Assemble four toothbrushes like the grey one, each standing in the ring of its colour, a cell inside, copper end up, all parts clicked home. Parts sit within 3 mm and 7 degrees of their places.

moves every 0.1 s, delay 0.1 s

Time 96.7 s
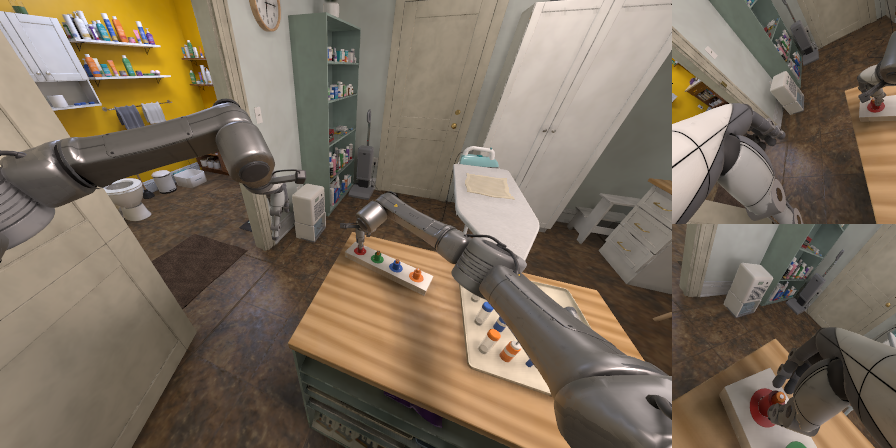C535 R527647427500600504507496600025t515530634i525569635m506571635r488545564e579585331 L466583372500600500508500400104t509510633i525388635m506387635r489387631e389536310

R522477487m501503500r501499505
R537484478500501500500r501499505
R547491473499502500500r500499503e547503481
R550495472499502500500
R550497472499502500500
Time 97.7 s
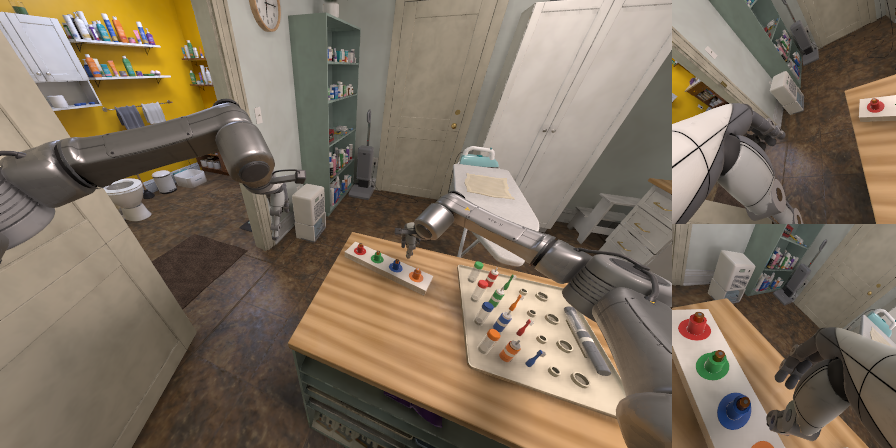C535 R569637404501600504511496599035t514525634i525576635m507576635r489543571e621580311 L466583372500600500508500400104t509510633i525388635m506387635r489387631e388536310

R549497471499502500500e532492467
R548497471
R549497472499502500500
R549497473499502500500
R548497472
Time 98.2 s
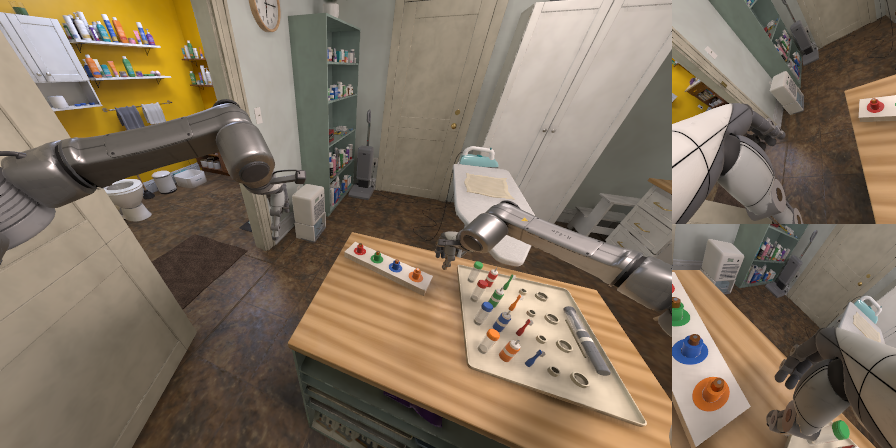C535 R596636389501600503515497599035t514525634i525576635m507576635r489543571e639573292 L466583372500600500508500400104t509510633i525388635m506387635r489387631e388536311

R548497472499502500500
R548496472
R548496472499502500500
R545497474
R540499476500502500500
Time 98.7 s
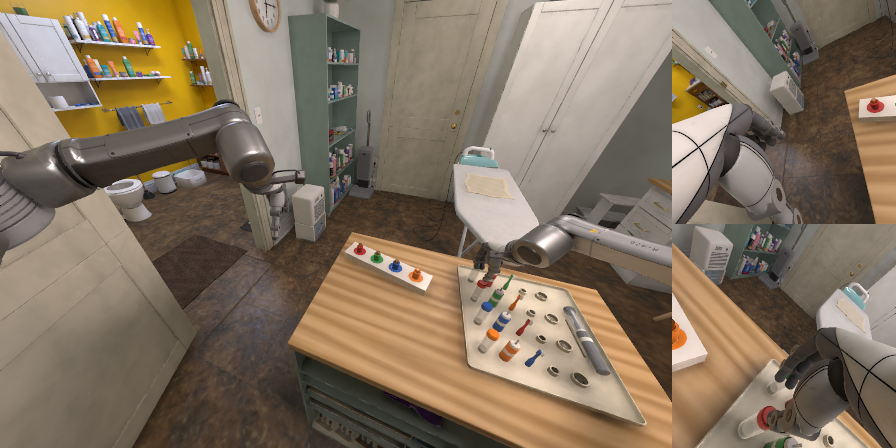C535 R622635375501600502518498598035t514525634i525576635m507576635r489543571e650561274 L466583372500600500508500400104t509510633i525388635m506387635r489387631e388536311

R530504482
R520508487
R510506493499501500500
hold
R499498499500500500500
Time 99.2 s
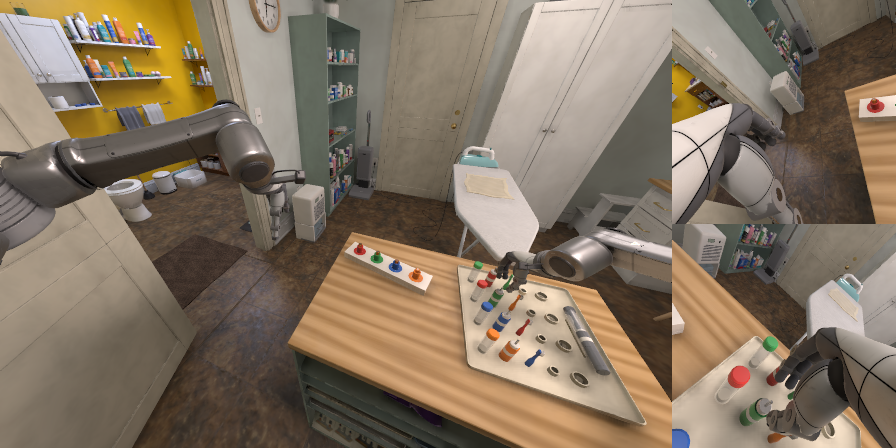C535 R634638368501600501520498598035t514525634i525576635m507576635r489543571e652555265 L466583372500600500508500400104t509510633i525388635m506387635r489387631e388536311

hold
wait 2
R499499499
R498499499
R497499499
hold
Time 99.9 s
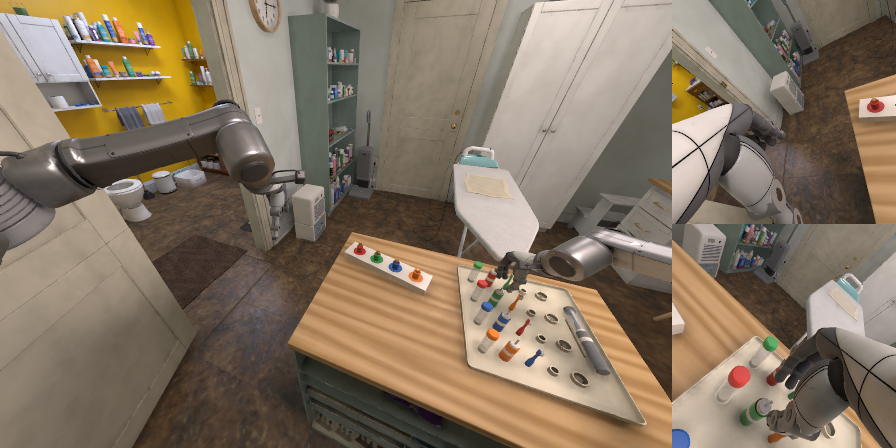C535 R634638368501600501520498598035t514525634i525576635m507576635r489543571e652555265 L466583372500600500508500400104t509510633i525388635m506387635r489387631e388536311

hold
hold
R499515499
R499531499
R499535499
R500528499
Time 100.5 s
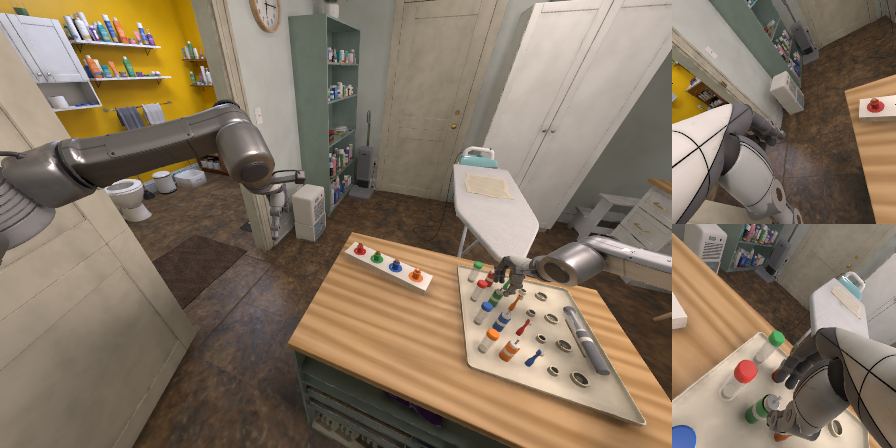C535 R633644368501600501520499598035t514525634i525576635m507576635r489543571e652559266 L466583372500600500508500400104t509510633i525388635m506387635r489387631e388536311

R499516498
hold
R499498498
hold
hold
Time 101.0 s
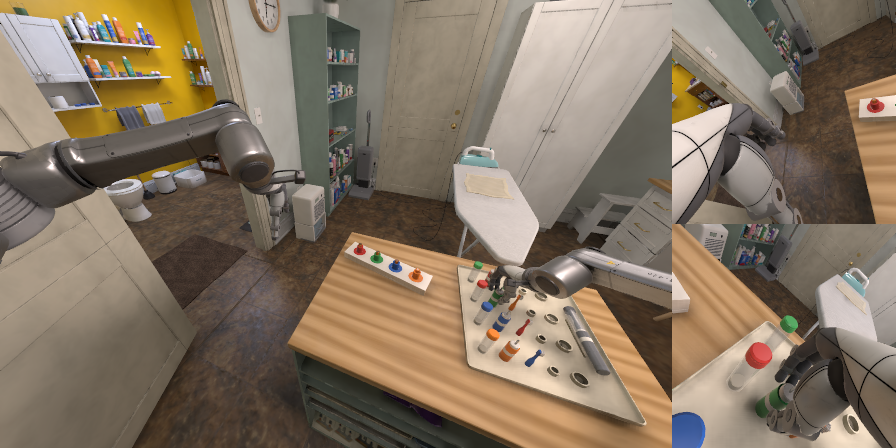C535 R633653368501600501519498598035t514525634i525576635m507576635r489543571e652564267 L466583372500600500508500400104t509510633i525388635m506387635r489387631e388536311

hold
Rt501505500i500498501m500497501
Rt501508500i500494501m500494501
Rt502511500i500491500m500491500
Rt501505500m500489500
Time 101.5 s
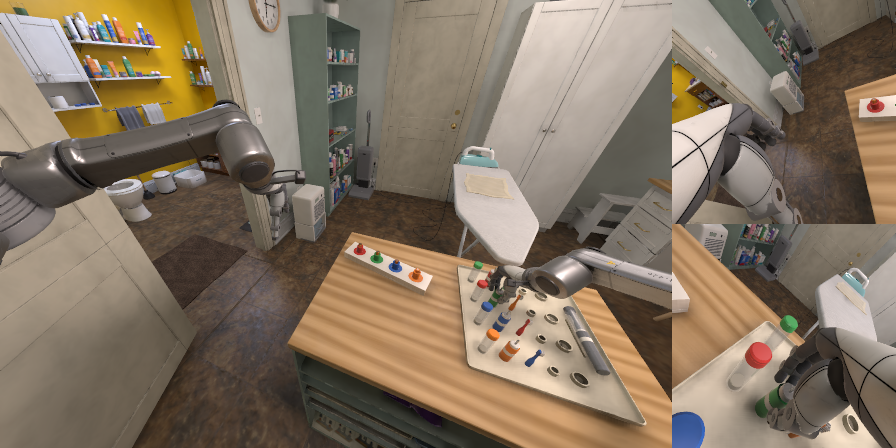C535 R634653368501600501520498598029t515529634i525574636m507574636r489543571e651564267 L466583372500600500508500400104t509510633i525388635m506387635r489387631e388536311

Rt501505500i500493500m500494500
Rt501505499i500498500m500498499
Rt501513496i500496498m499497497r500500498
Rt502520493i499494497m499494496r500500497
R499494499t502519493i499492497m499492496r500500497
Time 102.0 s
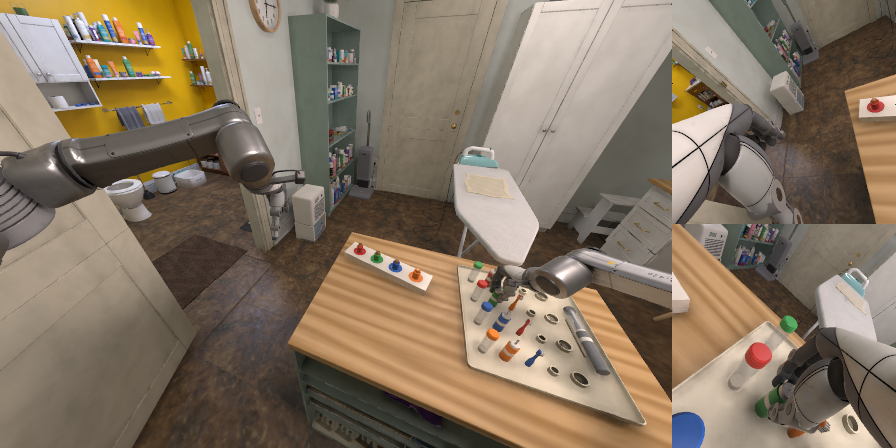C535 R634652368501600502520498598019t516533635i526568636m507569636r489543571e652564267 L466583372500600500508500400104t509510633i525388635m506387635r489387631e388536311

R499485499t502518494i498491497m500491496r500500497
R499473499t501517495i498490497r500500497
R499463499t501517495r500500497
R498455499t501517495r500500497
R496449500t501517494r500501497
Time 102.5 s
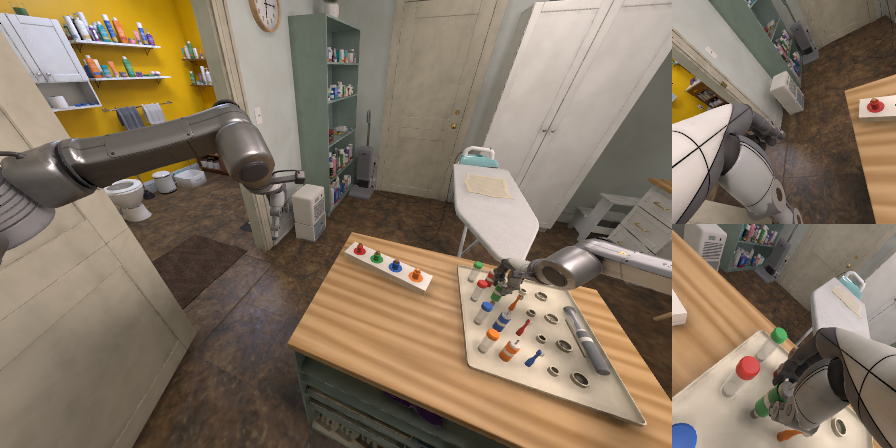C535 R634643368501600502520498598018t516534634i526568635m507568635r489543566e652558266 L466583372500600500508500400104t509510633i525388635m506387635r489387631e388536311

R486455505t501518494r500501497
R471469513500499500500t501518494r500501497
R459484521t501517494r500501498
R454495524500499500500t501517494
R452502524t501517494r500502499
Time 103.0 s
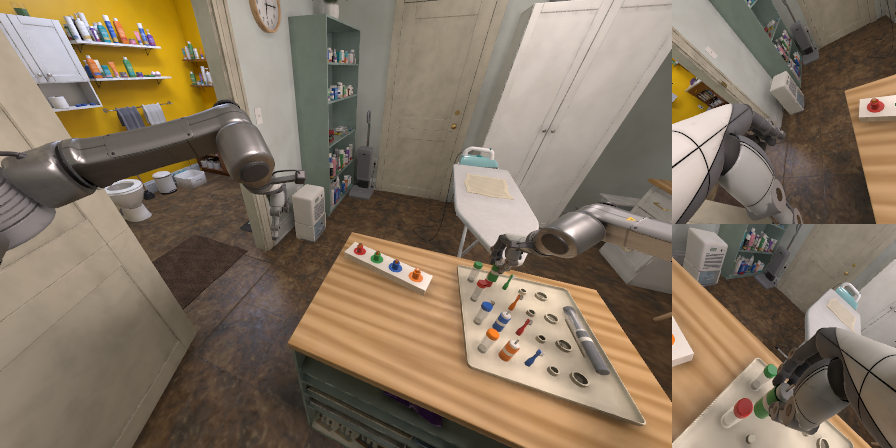C534 R623624374501600502519498598018t516534634i526568635m507568635r489545561e651553270 L466583373500600500508500400104t509510633i525388635m506387635r489387631e388536311

R452503524500499500500t501517495m499492497
R452502523t501517495
R453502523t501517495
R453503523t501517495
R453503523500499500500t501517495
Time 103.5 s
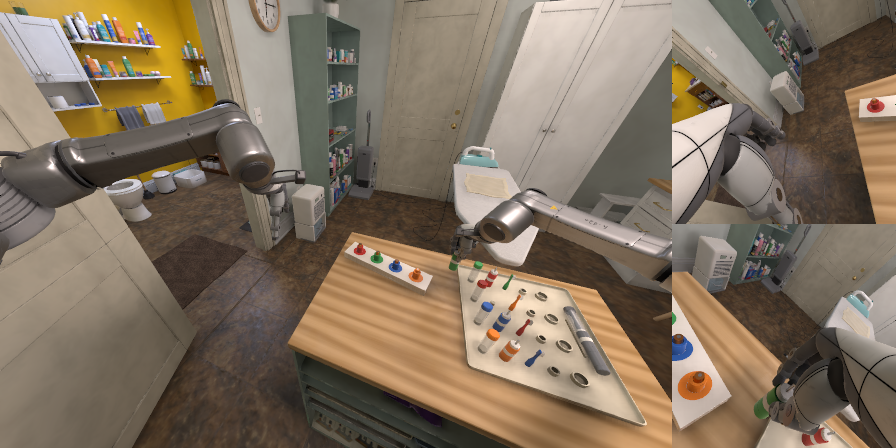C535 R598626387500600501518499598018t516534634i526568635m506568635r489547560e642566289 L466583372500600500508500400104t509510633i525388635m506387635r489387631e388536311

R453503523t501517495
R452503523501499500500t501518494
R452503524t501517494
R453503523501499499500t501517494
R453503523t501517495
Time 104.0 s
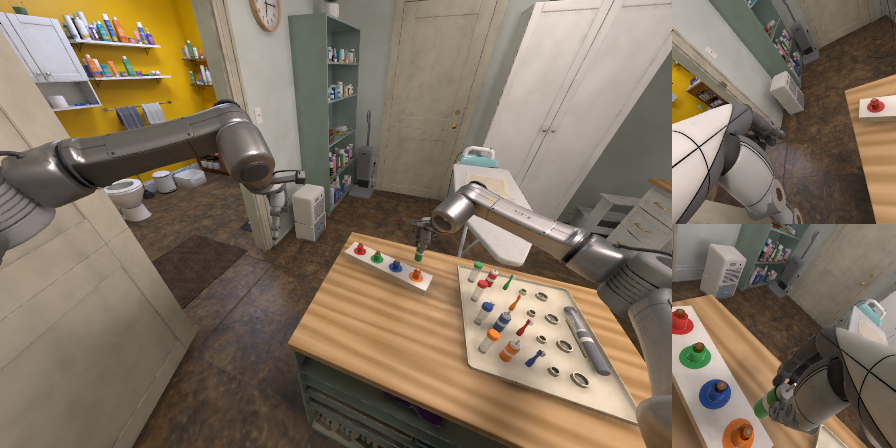C535 R571629402500600501516499599018t516534634i526568635m506568635r489547560e623575311 L466583372500600500508500400104t509510633i525388635m506387635r489387631e388536310

R453503523501499500500t501517495e457511531
R455503522t500517495e457512527
R460503520t500517495
R468504515501499500500t500517495
R478507509t500517495
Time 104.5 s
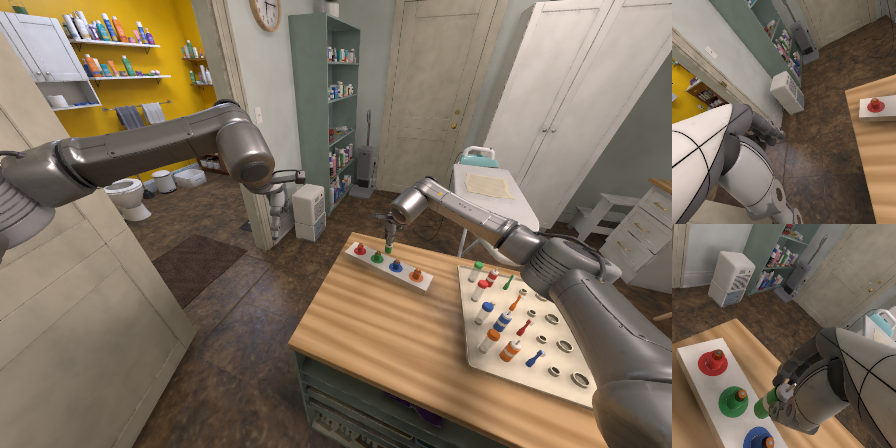C535 R550631413501600501515499599018t516534634i526568635m506568635r489547560e606579322 L466583372500600500508500400104t509510633i525388635m506387635r489387631e388536310

R489507505t500517494
R496503501t500517494
R500500499t500517494
Rt500517495
Rt500517495
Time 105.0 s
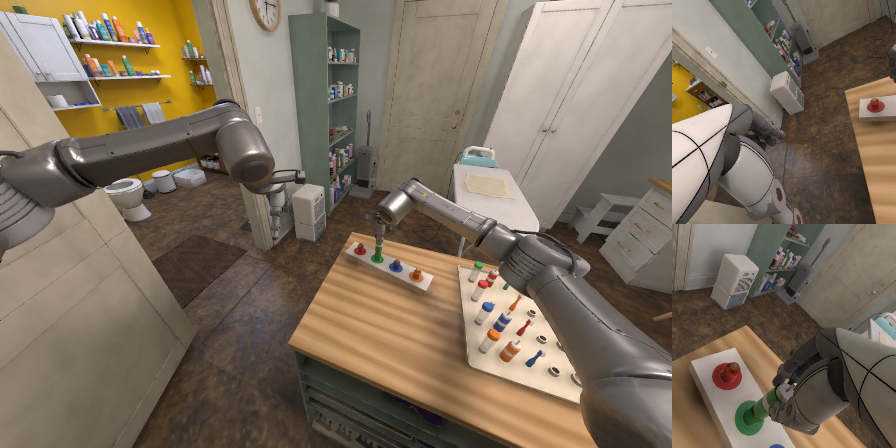C535 R543634416501600501514499599018t516534634i526568635m506568635r489547560e600580325 L466583372500600500508500400104t509510633i525388635m506387635r489387631e388536310

Rt500517495
Rt500517495m501492498
Rt500517495
R501498498t500517494
Rt500518495
